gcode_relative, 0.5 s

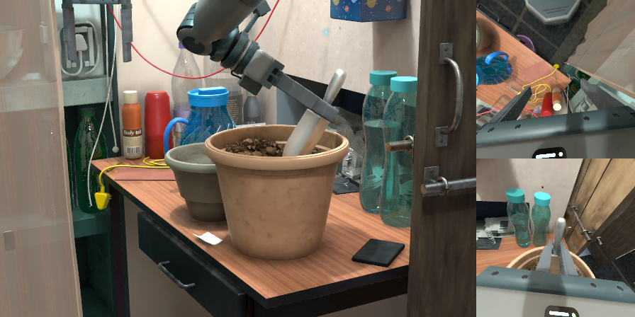R 387 -671 235, 29 -77 -57, -91 -40 8, 17. L 689 -77 277, 0 0 -100, 0 100 0, 128. Camera -933 -936 514, 92 30 -26, 31 -95 -1

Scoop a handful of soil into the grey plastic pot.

T1 G91 G1 X-11.4 Y19.9 Z-14.8 A8.3 B5.3 C0.3 S0.3
